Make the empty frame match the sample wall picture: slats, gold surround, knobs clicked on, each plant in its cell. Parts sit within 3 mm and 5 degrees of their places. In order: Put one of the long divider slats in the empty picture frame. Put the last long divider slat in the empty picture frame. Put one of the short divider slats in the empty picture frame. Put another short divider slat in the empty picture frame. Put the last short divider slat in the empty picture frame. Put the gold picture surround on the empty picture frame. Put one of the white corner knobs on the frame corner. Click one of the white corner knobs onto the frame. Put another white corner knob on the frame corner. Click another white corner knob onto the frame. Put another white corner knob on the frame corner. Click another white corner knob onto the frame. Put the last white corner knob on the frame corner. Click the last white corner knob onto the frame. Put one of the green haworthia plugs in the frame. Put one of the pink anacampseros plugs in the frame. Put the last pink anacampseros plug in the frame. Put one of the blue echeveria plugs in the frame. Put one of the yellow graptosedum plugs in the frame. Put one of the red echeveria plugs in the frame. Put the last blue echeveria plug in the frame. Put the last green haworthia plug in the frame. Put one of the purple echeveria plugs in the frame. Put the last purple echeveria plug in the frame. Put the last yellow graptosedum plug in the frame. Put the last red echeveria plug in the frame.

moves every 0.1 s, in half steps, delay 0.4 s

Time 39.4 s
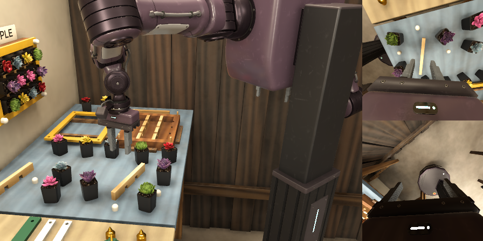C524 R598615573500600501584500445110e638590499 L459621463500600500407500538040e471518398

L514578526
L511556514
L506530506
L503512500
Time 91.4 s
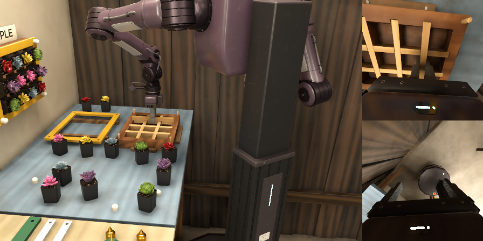C524 R590616602500600500576500436110e620590523 L473650581500600500509500600013e436540532

hold
hold
L501500499500500500513
hold
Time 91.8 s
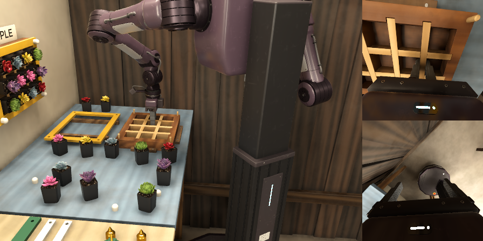C524 R590616602500600500576500436110e620590523 L473652581500600500509500600013e437540532

hold
hold
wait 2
L500492497
L499482499
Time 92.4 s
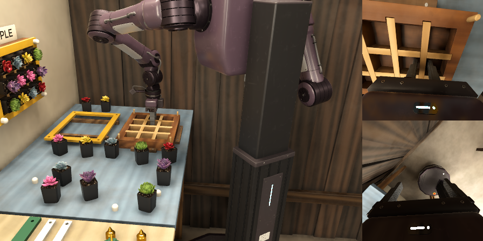C524 R590616602500600500576500436110e620591523 L473652582500600500509500600026e437541532

L497466497500502500500
L493446496500506500500
L486442494500514500524
L478456488500524500500
L471474484500530500500
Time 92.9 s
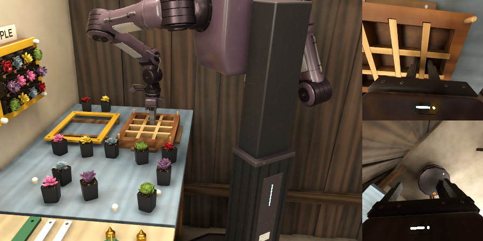C524 R590616602500600500576500436110e620590523 L473647581500600500510500599026e436538531

L465484484500534500500
L462488484500536500500
L462486484500536500500e489478480
L464488482500536500500e490476481
